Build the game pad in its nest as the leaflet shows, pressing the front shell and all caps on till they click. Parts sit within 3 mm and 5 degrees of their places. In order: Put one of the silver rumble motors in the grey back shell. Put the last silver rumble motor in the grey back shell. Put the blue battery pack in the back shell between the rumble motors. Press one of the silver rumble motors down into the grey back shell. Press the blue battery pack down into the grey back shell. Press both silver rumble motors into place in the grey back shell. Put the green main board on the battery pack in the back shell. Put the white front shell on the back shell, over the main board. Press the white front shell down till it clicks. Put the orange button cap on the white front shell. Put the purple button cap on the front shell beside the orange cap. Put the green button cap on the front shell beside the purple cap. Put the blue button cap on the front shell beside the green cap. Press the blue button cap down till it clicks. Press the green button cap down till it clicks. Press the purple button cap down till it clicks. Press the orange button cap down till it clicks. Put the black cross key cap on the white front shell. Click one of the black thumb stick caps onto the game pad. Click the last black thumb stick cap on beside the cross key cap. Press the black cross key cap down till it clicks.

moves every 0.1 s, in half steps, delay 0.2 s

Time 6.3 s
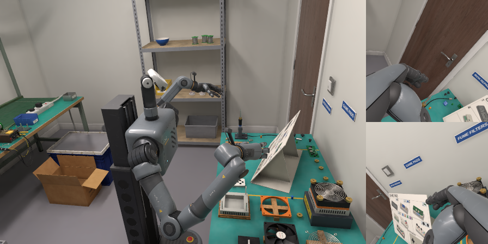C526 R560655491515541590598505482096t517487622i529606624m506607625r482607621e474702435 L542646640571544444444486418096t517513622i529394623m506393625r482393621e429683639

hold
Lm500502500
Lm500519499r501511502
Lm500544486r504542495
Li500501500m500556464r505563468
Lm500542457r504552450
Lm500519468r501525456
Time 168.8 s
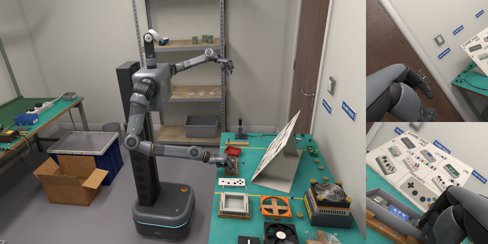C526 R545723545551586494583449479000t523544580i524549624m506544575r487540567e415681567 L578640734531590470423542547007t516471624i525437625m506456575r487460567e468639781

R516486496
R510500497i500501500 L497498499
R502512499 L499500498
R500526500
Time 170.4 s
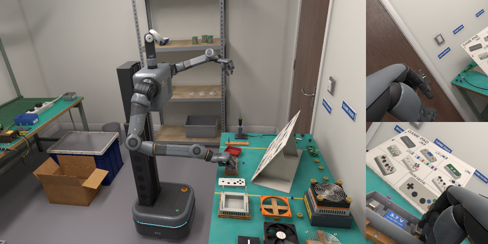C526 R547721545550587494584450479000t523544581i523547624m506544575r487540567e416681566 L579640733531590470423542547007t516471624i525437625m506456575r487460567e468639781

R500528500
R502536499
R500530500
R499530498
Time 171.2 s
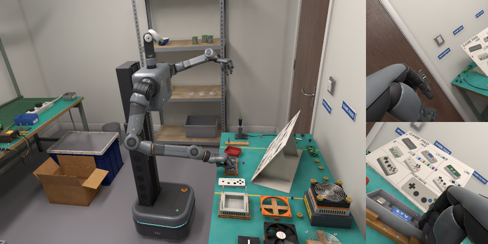C526 R545723546552585493583448480000t523544580i524548624m506544575r487540567e416682569 L578640734531590470423542547007t516471624i525437625m506456575r487460567e468639781

R508496498
R517488493i500498500
R521486488
R514498492
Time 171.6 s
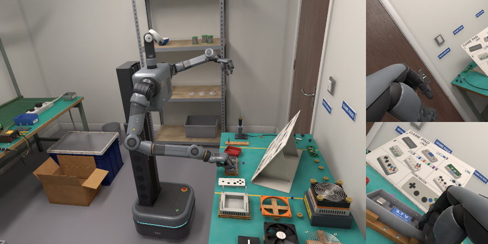C526 R547722546550587494584450479000t523544581i523547624m506544575r487540567e417682567 L579640733531590470423542547007t516471624i525437625m506456575r487460567e468639781

R503512496i500499500 L499500498
R496516500i500501500
R493512499i500498500
R491514500i500498499
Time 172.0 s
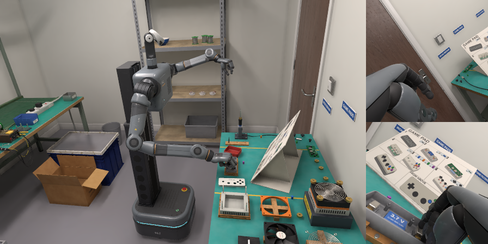C526 R549722545550586494584450479000t523544581i523547624m506544575r487540567e418682567 L578640733531590470423542547007t516471624i525437625m506456575r487460567e468639781

R491514500i500497499
R493514499i500496499
Ri500494498
hold
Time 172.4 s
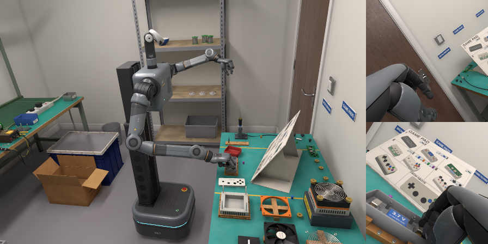C526 R547723545550586494584449479000t523545581i524551625m506544575r487540567e417682567 L578640733531590470423542547007t516471624i525437625m506456575r487460567e468639781

Ri500495498
R497510499
R497500499
R497488499i499494498e495488482
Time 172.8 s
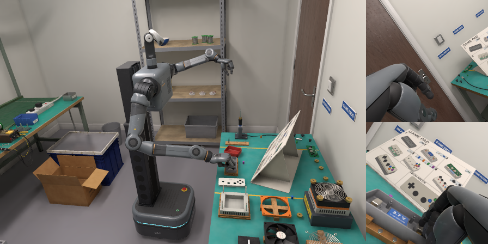C526 R547723545551586494584449479000t523545581i524551625m506544575r487540567e417682567 L578640733531590470423542547007t516471624i525437625m506456575r487460567e468639781

R501484502i499493498
R505488504
R507500505i500499500
R504514503i500501500 L499500503
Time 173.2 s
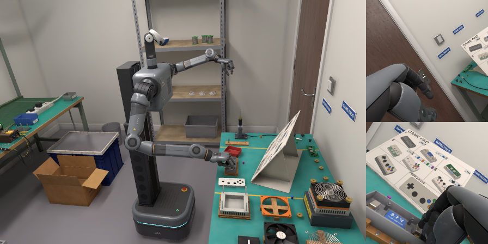C526 R547721545550587493584450479000t523544580i523547624m506544575r487540567e417681565 L579640733531590470423542547007t516471624i525437625m506456575r487460567e468639781

R500528500i500501500
R499534498i500499500
R499534498
Ri500499500
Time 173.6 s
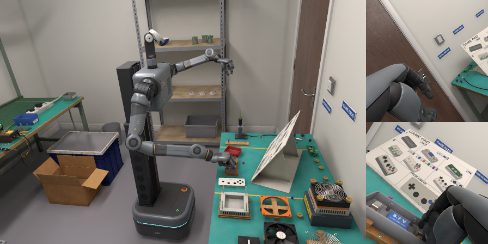C526 R548722546551586493583449479000t523544581i524548624m506544575r487540567e418682567 L578640734531590470423542547007t516471624i525437625m506456575r487460567e468639781

hold
R504532498
R504528498
R504510498i500498499
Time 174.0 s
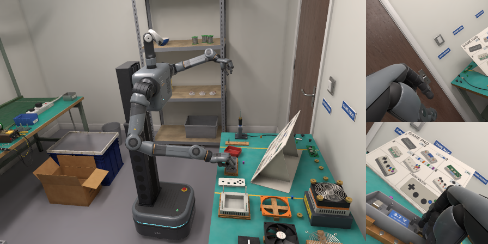C526 R548722546552585493583448479000t523544581i524548624m506544575r487540567e418682568 L578640734531590470423542547007t516471624i525437625m506456575r487460567e468639781

R501490497
R494486494i500497499
R484488493
R483500494i500500501 L497498499
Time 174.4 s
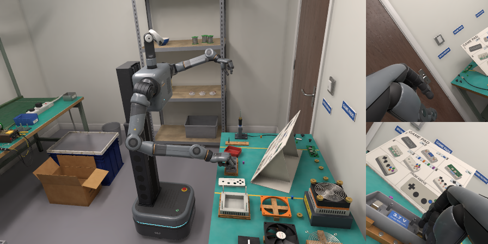C526 R548721545550586494584450479000t523544581i523546623m506544575r487540567e417681565 L579640733531590470423542547007t516471624i525437625m506456575r487460567e468639781

R492510498
R499528498
R502536499
R500530500
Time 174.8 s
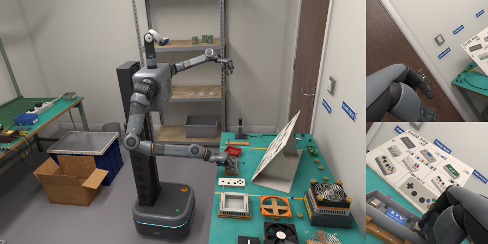C526 R546723544550586494584450479000t523544581i523547624m506544575r487540567e416681566 L578640733531590470423542547007t516471624i525437625m506456575r487460567e468639781

hold
Ri500498499
R504528500 L507502496
R503524501
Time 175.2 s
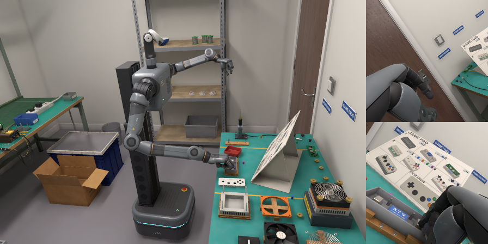C526 R545723545552585493583448479000t523544581i524549624m506544575r487540567e416682567 L578640733531590470423542547007t516471624i525437625m506456575r487460567e468639781

R502506499 L504502500
R504488500i500499500
R511482499
R514486497i500499500
